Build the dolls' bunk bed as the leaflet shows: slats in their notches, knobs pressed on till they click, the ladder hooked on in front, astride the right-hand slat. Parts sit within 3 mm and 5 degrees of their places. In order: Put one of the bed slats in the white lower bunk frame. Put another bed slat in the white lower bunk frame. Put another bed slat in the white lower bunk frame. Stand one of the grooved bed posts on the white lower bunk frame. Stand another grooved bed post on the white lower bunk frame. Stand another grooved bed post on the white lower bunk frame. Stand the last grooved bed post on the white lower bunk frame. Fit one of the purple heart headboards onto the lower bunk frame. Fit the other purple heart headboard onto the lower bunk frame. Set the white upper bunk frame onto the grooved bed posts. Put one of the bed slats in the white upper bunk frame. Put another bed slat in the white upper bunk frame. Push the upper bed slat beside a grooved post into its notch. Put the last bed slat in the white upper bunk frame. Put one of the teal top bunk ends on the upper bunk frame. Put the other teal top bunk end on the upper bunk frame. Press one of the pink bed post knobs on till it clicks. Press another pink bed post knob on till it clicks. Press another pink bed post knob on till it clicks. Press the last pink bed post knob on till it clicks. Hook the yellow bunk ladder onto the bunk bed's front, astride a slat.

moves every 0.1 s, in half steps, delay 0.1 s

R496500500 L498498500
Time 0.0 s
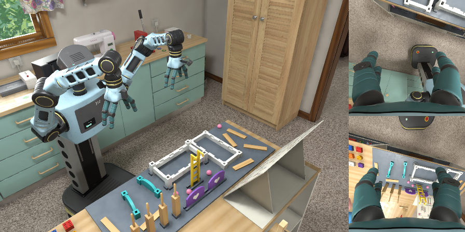C535 R441647465500600500556500583111t519434631i519566631m481566631r481434631e373625475 L496659556500600500444500417112t519566631i519434631m481434631r481566631e452632612

B503502498
B510507494
R500500500 B520514487
B531522481
B540528476
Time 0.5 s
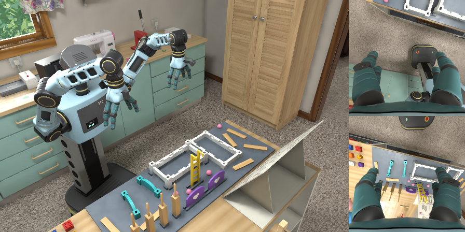C535 R445647463501600500558499581111t519434631i519566631m481566631r481434631e376625474 L502658553500600500442500419112t519566631i519434631m481434631r481566631e459632610

B547532472
B552535468
B555537466
B556537466
B554536467
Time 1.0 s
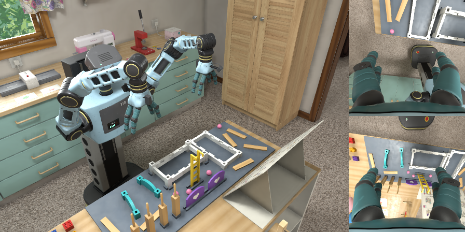C535 R467647453500600500567500574111t519434631i519566631m481566631r481434631e398625473 L534659537500600500433500426112t519566631i519434631m481434631r481566631e494632599

B551534469
B545531472
B537526477
B528519482
B518512489
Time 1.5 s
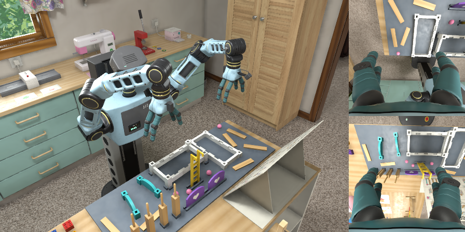C535 R485647443500600500574500567111t519434631i519566631m481566631r481434631e418624469 L560659519499600500426500433112t519566631i519434631m481434631r481566631e528632585

B508506495
hold
hold
hold
hold
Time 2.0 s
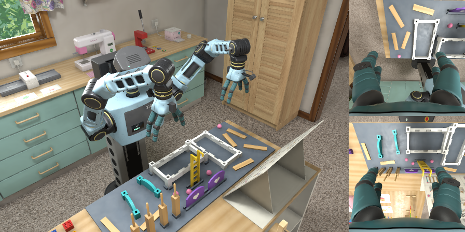C535 R486647442500600500575500566111t519434631i519566631m481566631r481434631e422624468 L562658517500600500425500434112t519566631i519434631m481434631r481566631e534632581

hold
L488502498
L470506495502502502500e516514500
L448512493504504504500e530530503
L436514496e544544505
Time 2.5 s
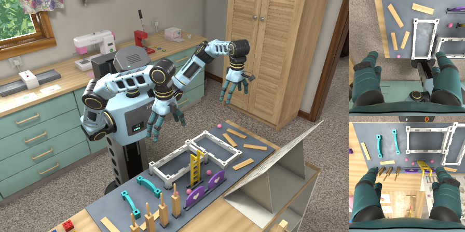C535 R487647441500600500575500566111t519434631i519566631m481566631r481434631e423625468 L560659516499600501425500434112t519566631i519434631m481434631r481566631e534633581

L434510504500500500500e544548509
L444502510496498498500e538546513
R496498502 L462498513496496498500e526534509
L478496509e516520504
L490498504
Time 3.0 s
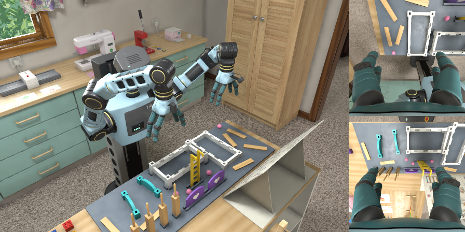C535 R487647441500600500575500566111t519434631i519566631m481566631r481434631e423625468 L550661516500600500425500434112t519566631i519434631m481434631r481566631e542641584

L496498502500500500500
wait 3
L496500500
R496500500
R486504496502500500500
R468512485506502504500e477504475
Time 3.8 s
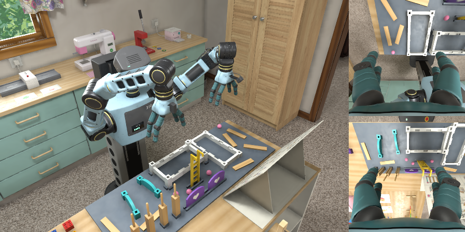C535 R487647441500600500575500566111t519434631i519566631m481566631r481434631e423625468 L549661517500600500425500434112t519566631i519434631m481434631r481566631e543642584

R441522472510502506500e451508455
R413532462512502508500e424518434
R389540455512500508500e398528421
R373544456508498506500e380542415
R369542460502496502500e372556418
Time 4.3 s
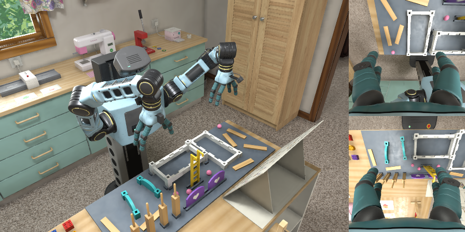C535 R473653435496600507576499565111t519434631i519566631m481566631r481434631e411626459 L549661517500600500425500434112t519566631i519434631m481434631r481566631e543642584

R375540465494496498500e374566428
R389534471490498494500e386570443
R409526477488500494500e407564457
R434518484490502494500e435548472
R460508491e464530485
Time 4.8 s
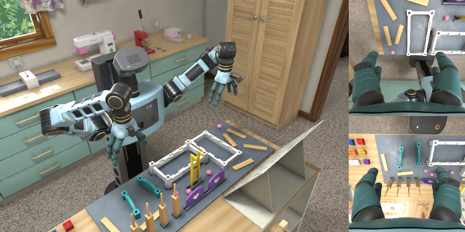C535 R451660429499600502575499567111t519434631i519566631m481566631r481434631e387638446 L549661517500600500425500434112t519566631i519434631m481434631r481566631e543642584

hold
R494500500498500500500
R498500502
hold
hold
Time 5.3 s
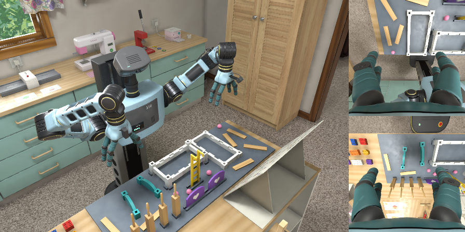C535 R448661428500600500575500566111t519434631i519566631m481566631r481434631e382642444 L549661517500600500425500434112t519566631i519434631m481434631r481566631e543642584

L506514508500498500500t500492500i500508500m500508500r500492500
L518532514t500488500i500512500m500512500r500488500
L537566527500494500500t500489500i500512500m500512500r500488500
L555596540500492500500t500489500i500511500m500511500r500489500
L567622550500490500500t500489500i500511500m500511500r500489500
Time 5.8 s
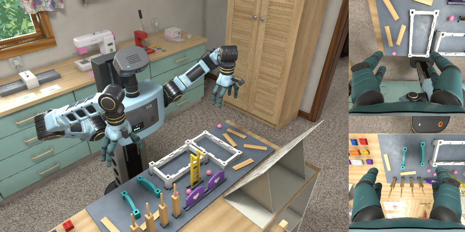C535 R447661428500600500575500566111t519434631i519566631m481566631r481434631e382642444 L553667519500600500426500433092t519554631i519446631m481446631r481554631e544645586

L572638556500490500500t500489500i500511500m500511500r500489500e522582569
L574644556500490500500t500489500i500511500m500511500r500489500
L573644554500490500500t500489500i500511500m500511500r500489500
L561640548t500498500i500503500m500503500r500497500
L547632537500494498500t500490498i500517498m500517498r500483498
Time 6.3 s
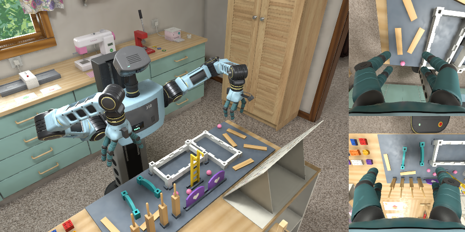C535 R448661428500600500575500566111t519434631i519566631m481566631r481434631e382642444 L567694529499600500431499428059t519536631i519461632m481461632r481539631e549661599

L529608525t500497500i500505500m500505500r500495500
L514578514t500489498i500515497m500515497r500485497
L504544506t500502500i500497500m500497500r500503500
hold
Lt500505501
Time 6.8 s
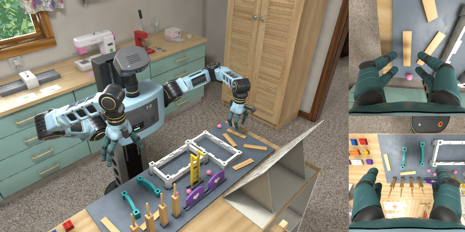C535 R448661428500600500575500566111t519434631i519566631m481566631r481434631e382642444 L573712533500600500432500426043t519530630i519471630m481471630r481529630e549671604

hold
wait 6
L496498502
hold
hold
L498498500
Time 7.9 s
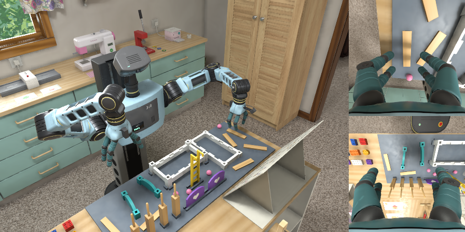C535 R448661428500600500575500566111t519434631i519566631m481566631r481434631e382642444 L572713533500600500432500426051t519534631i519467631m481467631r481533631e549672605

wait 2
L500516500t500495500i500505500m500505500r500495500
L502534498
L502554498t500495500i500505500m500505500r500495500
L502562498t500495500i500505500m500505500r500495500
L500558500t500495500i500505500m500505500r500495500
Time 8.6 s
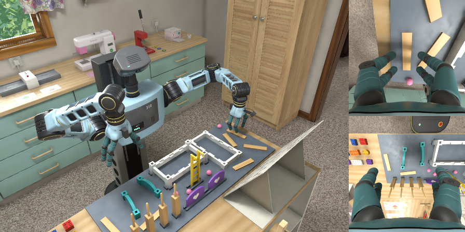C535 R448661428500600500575500566111t519434631i519566631m481566631r481434631e382642444 L573718533500600500433500426041t519529631i519471631m481471631r481529631e549673605

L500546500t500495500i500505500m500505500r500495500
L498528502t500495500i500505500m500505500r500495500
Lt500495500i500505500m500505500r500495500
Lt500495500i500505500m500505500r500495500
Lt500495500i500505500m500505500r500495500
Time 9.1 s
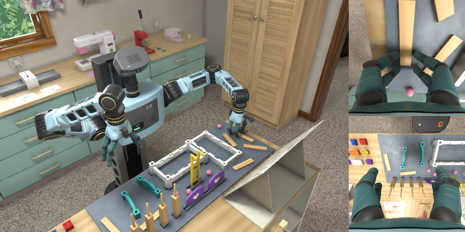C535 R448661428500600500575500566111t519434631i519566631m481566631r481434631e382642444 L573726533500600500432500426026t519520631i519479631m481479631r481521631e550675605

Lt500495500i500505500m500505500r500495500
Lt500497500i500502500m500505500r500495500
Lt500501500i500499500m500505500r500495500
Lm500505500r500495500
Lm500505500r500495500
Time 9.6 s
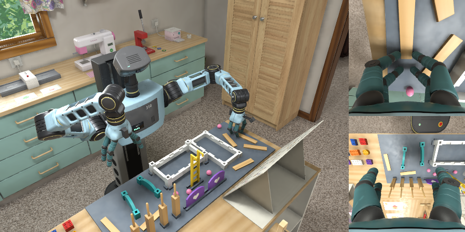C535 R448661428500600500575500566111t519434631i519566631m481566631r481434631e382642444 L573726533500600500432500426022t519518631i519480631m481486631r481514631e549675605

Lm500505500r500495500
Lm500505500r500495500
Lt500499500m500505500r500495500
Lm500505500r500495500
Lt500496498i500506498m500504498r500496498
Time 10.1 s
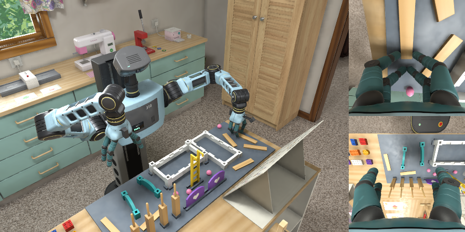C535 R448661428500600500575500566111t519434631i519566631m481566631r481434631e382642444 L573726533500600500432500426022t519518631i519480631m481493631r481507631e549675605

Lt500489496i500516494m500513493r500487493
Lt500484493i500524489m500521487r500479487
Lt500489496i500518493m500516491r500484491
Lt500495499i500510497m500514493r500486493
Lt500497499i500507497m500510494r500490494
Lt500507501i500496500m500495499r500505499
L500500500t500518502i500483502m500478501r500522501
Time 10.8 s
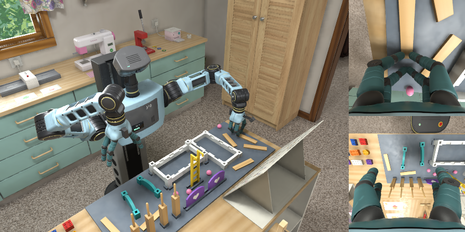C535 R448661428500600500575500566111t519434631i519566631m481566631r481434631e382642444 L573725533500600500433500426007t519511629i519488629m481494630r481506630e549675605

Lt500522503i500478503m500473502r500527502
L498496500t500519501i500480502m500478501r500522501
L498484502t500508500i500490501
L500466500t500502500
L504444498
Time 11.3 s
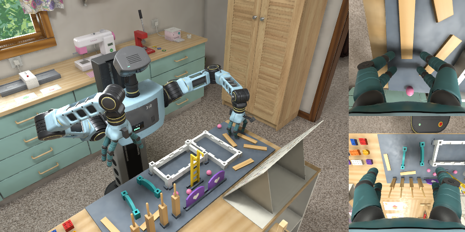C535 R448661428500600500575500566111t519434631i519566631m481566631r481434631e382642444 L573725532500600500432500426051t519534631i519467631m481468631r481532631e550675605

L518430483
L539424463
L555436450
L560458444
L549484453
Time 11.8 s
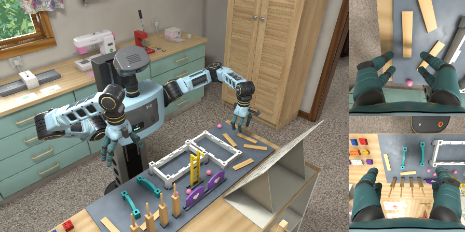C535 R448661428500600500575500566111t519434631i519566631m481566631r481434631e382642444 L578713528500600500433500426052t519534631i519466631m481467631r481533631e551669599

L529506471
L514516488
hold
hold
hold
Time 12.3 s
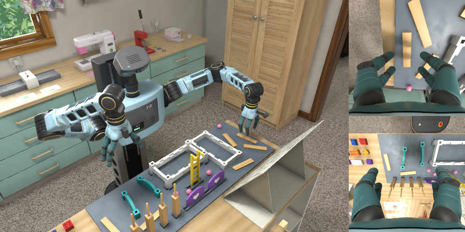C535 R448661428500600500575500566111t519434631i519566631m481566631r481434631e382642444 L585712522500600500432500426052t519534631i519466631m481467631r481533631e553666591

hold
hold
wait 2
L498516500500498500500t500495500i500505500m500505500r500495500
L498534500
L496554500t500495500i500505500m500505500r500495500
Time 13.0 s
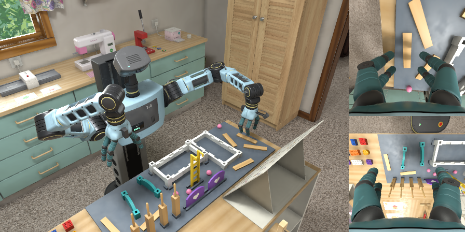C535 R448661428500600500575500566111t519434631i519566631m481566631r481434631e382642444 L585714522500600500433500426047t519531631i519468631m481469631r481531631e553666592

L496562502t500495500i500505500m500505500r500495500
L498558502t500495500i500506500m500505500r500495500
L498546502t500495500i500506500m500505500r500495500
L498528500t500495500i500506500m500505500r500495500
Lt500495500i500506500m500505500r500495500
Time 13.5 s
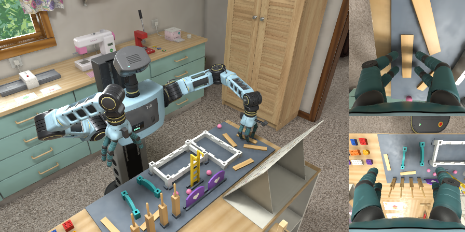C535 R448661428500600500575500566111t519434631i519566631m481566631r481434631e382642444 L584725522500600500433500426032t519524631i519476631m481476631r481524631e554669592

Lt500495500i500506500m500505500r500495500
Lt500495500i500506500m500505500r500495500
L498500502t500495500i500506500m500505500r500495500
Lt500499500i500501500m500505500r500495500
Lt500496498i500507497m500505498r500495498
Lt500489496i500517493m500515494r500486494
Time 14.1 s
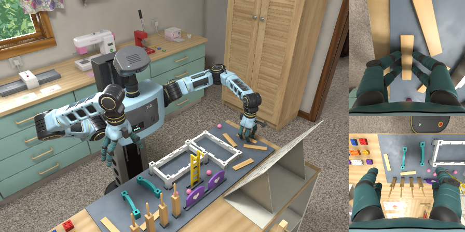C535 R448661428500600500575500566111t519434631i519566631m481566631r481434631e382642444 L584726522500600500433500426020t519518631i519482632m481482631r481518631e554670592

Lt500483493i500526488m500523489r500477489
Lt500482492i500527487m500524488r500476488
Lt500487494i500522490m500518492r500482492
Lt500491497i500516493m500514494r500485494
Lt500490496i500517492m500515493r500484493
Lt500489496i500519491m500517492r500483492
Lt500489495i500520490m500518491r500482491
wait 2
L500498502
L500488500
L496468500
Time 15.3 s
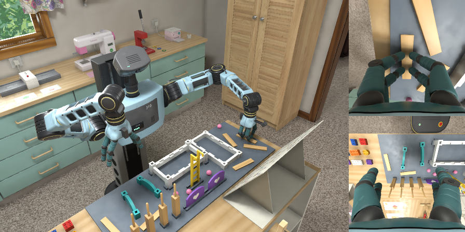C535 R448661428500600500575500566111t519434631i519566631m481566631r481434631e382642444 L584725522500600500433500426007t519512629i519489629m481489629r481512629e554670592

L486448496
L460432483498502502500
L429426468496502506500e496470488
L395422449494504508500e495462480
L368424438494506510500e495458472
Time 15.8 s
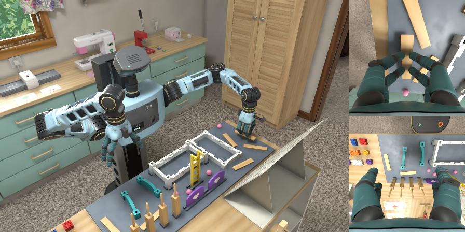C535 R448661428500600500575500566111t519434631i519566631m481566631r481434631e382642444 L580716520499600499433499426007t519512629i519489630m481488629r481512629e553667592

L350434432494508512500e495458462
L342448428494508514500e495458454
L340466428494508514500e495460446
L340482426494508514500e496464440
L340494426492508514500e494466432
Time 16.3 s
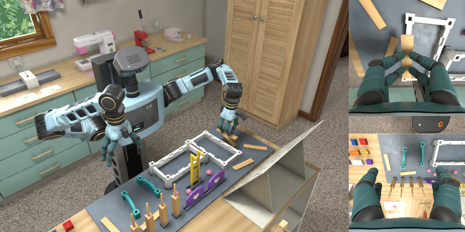C535 R448661428500600500575500566111t519434631i519566631m481566631r481434631e382642444 L552704506493600495430491429007t519512629i519489630m481489629r481512629e552659585

L340498426492508514500e490466426
L340500428492508516500e486466420
L346502432492508514500
L368514442494506514500
L397528455494504510500
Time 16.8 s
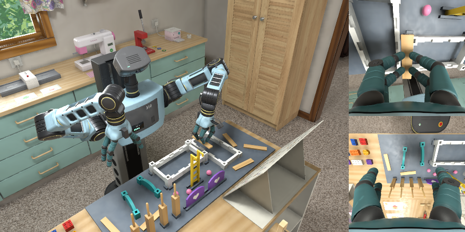C535 R448661428500600500575500566111t519434631i519566631m481566631r481434631e382642444 L521703492485598491427483434006t519512629i519489630m481489629r481512629e550651570

L435542472496502508500
L464548487
L484538496
hold
hold
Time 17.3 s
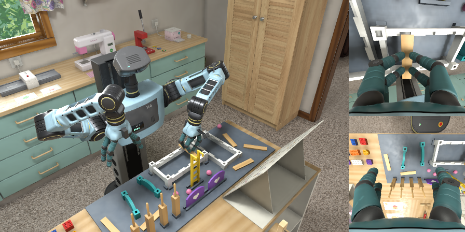C535 R448661428500600500575500566111t519434631i519566631m481566631r481434631e382642444 L508710485481598490427479435006t519512629i519489630m481489629r481511629e549651561

L500502502
hold
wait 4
L500500502
L502504500
L502508500
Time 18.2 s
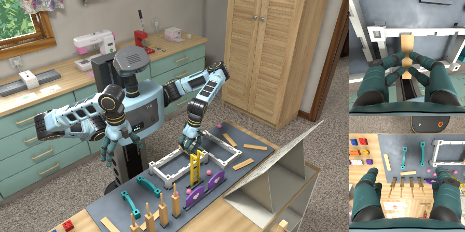C535 R448661428500600500575500566111t519434631i519566631m481566631r481434631e382642444 L508711485480597489427478436006t519512629i519489630m481489629r481511629e549652561

L502510500
L502510500
L504506498500500498500
L504504498496500496500
L500504500492498494500
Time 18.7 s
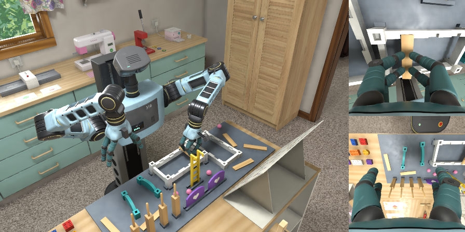C535 R448661428500600500575500566111t519434631i519566631m481566631r481434631e382642444 L508713485480597489427478436006t519512629i519489630m481489629r481511629e549653561

L498504502490498492500
L500504504
L500502504500498492500
L500502502510500486500e483478476
L496504500519500479500
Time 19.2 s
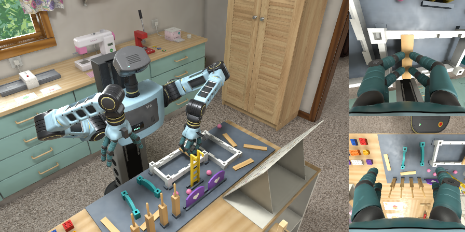C535 R448661428500600500575500566111t519434631i519566631m481566631r481434631e382642444 L508714485485598486426480435007t519512629i519489630m481489629r481511629e549652562

L492508498523500473500
L492508496521500475500
L494506498514500482500
L496504500508500490500
hold
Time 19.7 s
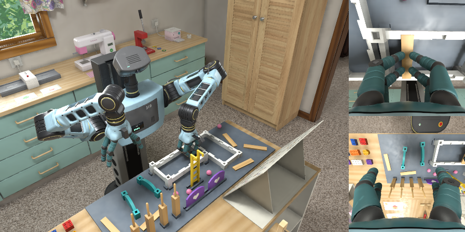C535 R447661428500600500575500566111t519434631i519566631m481566631r481434631e382642444 L508715485500600499425499434007t519512629i519489630m481489629r481511629e543647552

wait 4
L500500502
hold
hold
Lt500490496i500517491m500516492r500484492
L500498504t500502500i500502498m500501499r500498499
Lt500516502i500484501m500484502r500515502
L500494502t500521502i500478502m500478502r500522502
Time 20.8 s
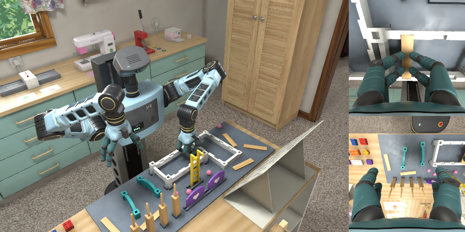C535 R447661428500600500575500566111t519434631i519566631m481566631r481434631e382642444 L508716485501600500425501434007t519512629i519489629m481489629r481512629e543646551

L500480502t500518501i500479502m500479502r500521502
L500464502m500488501r500512501
L504456504t500503500i500495500m500495500
L514456504500498500500r500501500
L542468511500492500500
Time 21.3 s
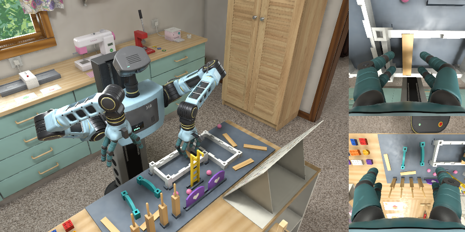C535 R447661428500600500575500566111t519434631i519566631m481566631r481434631e382642444 L508712485501600500425501434050t519534631i519467631m481467631r481533631e542645552

L575482520500484500500
L613494529500476500500e528516561
L643498536500472500500e532524571
L661498540500468500500e530528571
L669498543500466500500e526530567
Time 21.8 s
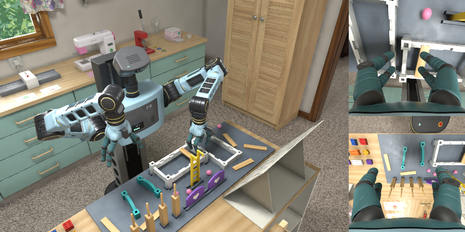C535 R447661428500600500575500566111t519434631i519566631m481566631r481434631e382642444 L523708488500600499432500426051t519534631i519467631m481466631r481533631e546647561

L671500543500466498500
L673500545502466498500
L671500545502466498500
L671500545502466498500
L669502543500466498500
